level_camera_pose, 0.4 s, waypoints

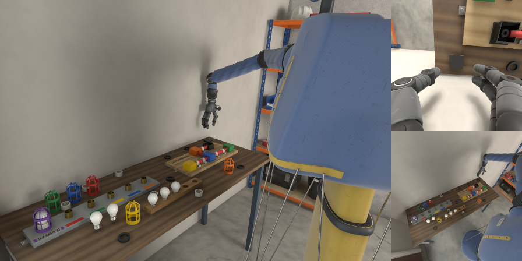R 142 603 1942, 0 100 0, -64 0 -77, 74, tips 0 -49 177, 15 47 178, -15 47 178. Base. Camera 744, 2 32 95, 100 -5 0
R536651735500600500436500423074t500500500i500500500m500500500 B500500500

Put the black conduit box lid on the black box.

R536681735500600500436500423075
